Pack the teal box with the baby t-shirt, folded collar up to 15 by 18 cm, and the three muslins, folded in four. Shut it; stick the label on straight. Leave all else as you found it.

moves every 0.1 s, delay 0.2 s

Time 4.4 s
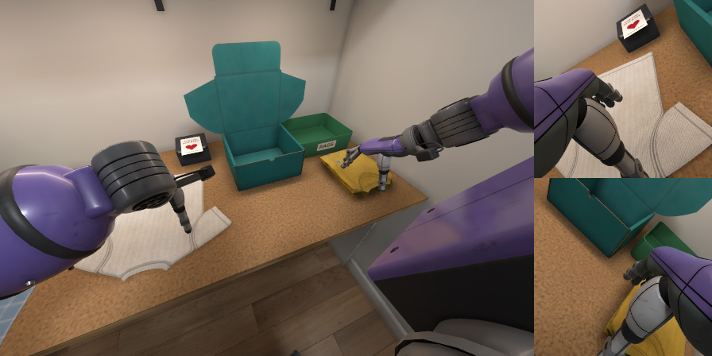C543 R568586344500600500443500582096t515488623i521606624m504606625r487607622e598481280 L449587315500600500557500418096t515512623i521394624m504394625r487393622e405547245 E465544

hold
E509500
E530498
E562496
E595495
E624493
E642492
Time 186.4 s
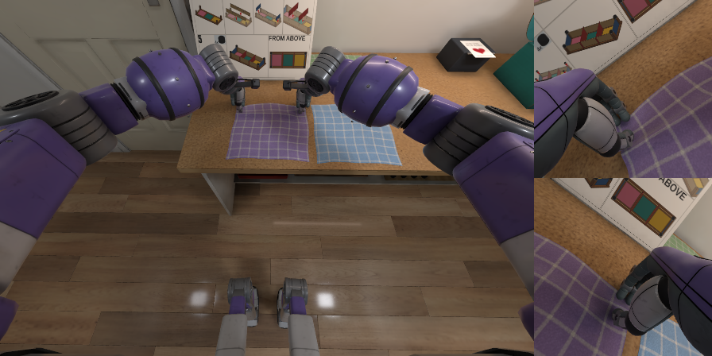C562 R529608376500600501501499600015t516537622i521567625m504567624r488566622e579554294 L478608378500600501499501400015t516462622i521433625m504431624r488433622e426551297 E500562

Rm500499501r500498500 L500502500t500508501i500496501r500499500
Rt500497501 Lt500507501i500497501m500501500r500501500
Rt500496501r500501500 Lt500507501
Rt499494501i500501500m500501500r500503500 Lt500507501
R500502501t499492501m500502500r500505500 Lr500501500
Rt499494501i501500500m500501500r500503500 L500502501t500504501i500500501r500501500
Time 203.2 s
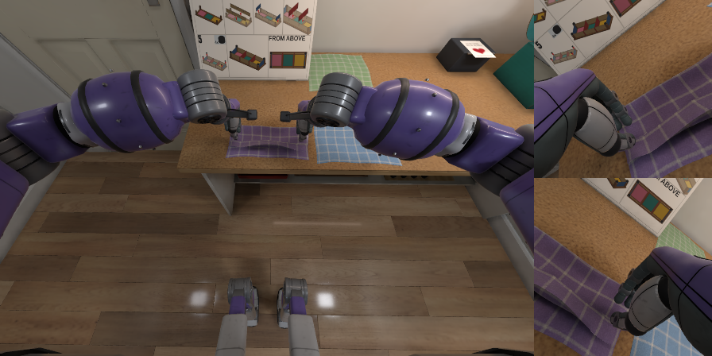C562 R525602341500600500501500600011t515535623i521559625m504562625r488562621e594555284 L478602343500600499498499400012t515466624i521440625m504438625r488438622e408551287 E500562

R499506500 L500505500
R500505500 L500504500
R500505500 L500504500
R500503500 L500503500
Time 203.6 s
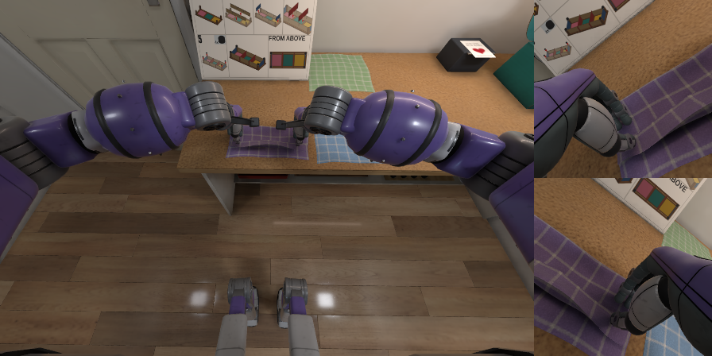C562 R524607341500600500501500600013t515533624i521561625m504561625r488562621e593558284 L478606343500600500498500400014t515468624i521439625m504439625r488438622e409553287 E500562

L500503500
R500502500
hold
Rt499499500
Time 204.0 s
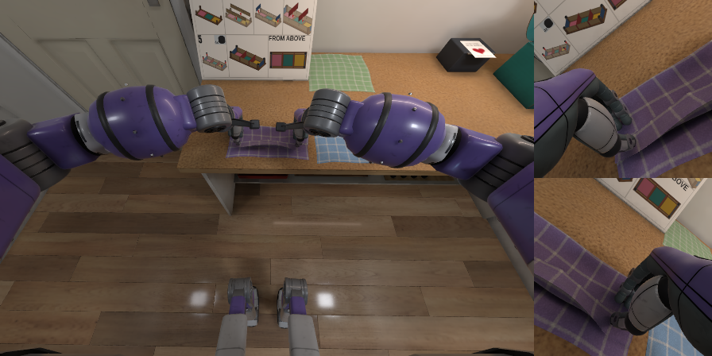C562 R524608342500600500501500600014t515533624i521561625m504561625r488562621e593558284 L478608343500600500498500400014t515468624i521439625m504439625r488438622e409554287 E500562

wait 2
R500502499t500497500i500502500m500502500r500502500 L500501499t500503500i500498500m500498500r500498500
R500502498t500495500i500504500m500504500r500504500 L500501498t500504500i500497500m500497500r500497500
R500502497t500494501 L500501497t500506500i500496500m500496500r500496500
R500501497t500492501i500504500m500503500r500503500 L500501497t500506500
R500501497t500491501i500504500m500503500r500503500 L500501498t500507500i500495500m500497500r500497500
R500502497t500491501 L500501498t500507500i500495500m500497500r500497500
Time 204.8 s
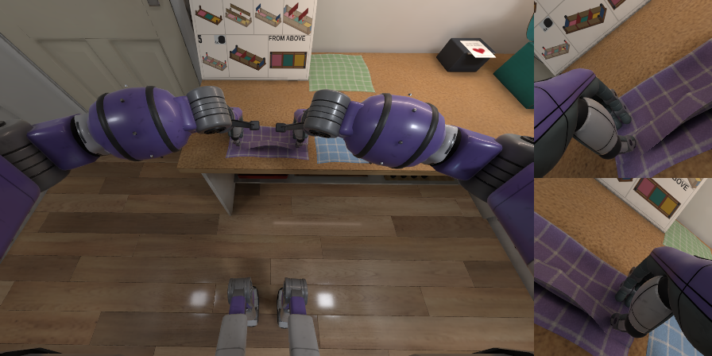C562 R524608341500600500501500600018t515531624i521564625m504564625r488565621e593558284 L478608343500600500498500400018t515470624i521436625m504436625r488435622e409554286 E500562

R500502497t500491501i500503501m500503501r500503500 L500501498t500509501i500493500m500495501r500497500
R501502496t500491500i500503500m500504500r500503500 L500501497t501508501i500493500m500494501r500496500
R501502496t500490500i500503500m500504500r500503500 Lt501507501i500493501m500494501
R500502497 L500501498t501507500i500494500m500492500r500496500
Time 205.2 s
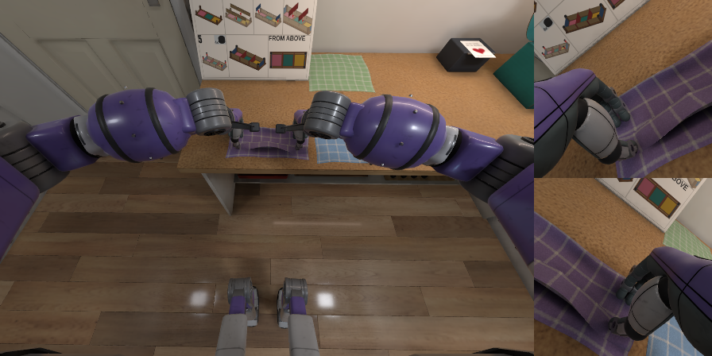C562 R524608340500600501501499600028t515525624i521568625m504568625r487568621e593558284 L478608342500600500498500400029t515477624i521432625m504433625r488431622e408554286 E500562

R500502497t500492500i500503500m500503500r500503500 L500501498t500506500i500497500m499492500
R500502497t500491500i500504500m500504500r500505500 L500501498t500502500i500496500m499492500r500496500
R501501497t500492501i500504500 L500501498t499498500
R501501497t500492501i500504500m500504500r500504500 L500501498t499499500i500496500m500494501r500496500
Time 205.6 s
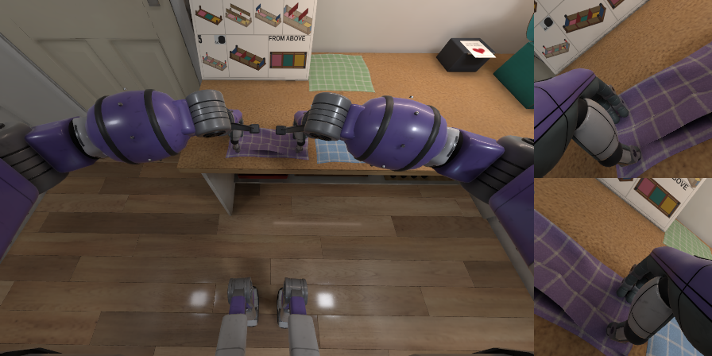C562 R524608339499600500501500600038t515519624i521571625m504572625r487572622e594559283 L478608341500600500498500400044t516484624i521425625m504426625r488427622e408554286 E500562

R500502497i500503500m500503501 L500501498
R500502497t499494500i500504500m500504500r500504500 L500501498t500503500i500495500m500494501r500496500
R500502496m500503500r500503500 L500501498
Rt499493500i500503500m500504500r500503500 L500501498t500504500i500498500m500494501r500496500
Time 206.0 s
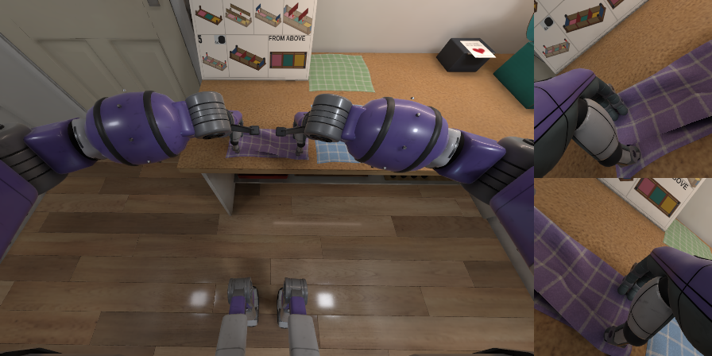C562 R524608338499600500501500600048t515513624i521576625m504576625r487577622e594559283 L478608340500600500498500400047t515483624i521421625m504421625r488423622e408555286 E500562

R501502497i500503500m500503500r500503500 L500501498
R501502497t499493500i500503500m500504500r500503500 L500501498t500503500i500499500m501493500r500497500
R501502497t499493499i500503500m500505500r500503500 L500501498t500503500r500498500
R500502497t499492499i500503500m500506500r500503500 L499501498t500503500i500498500m500494500r500497500
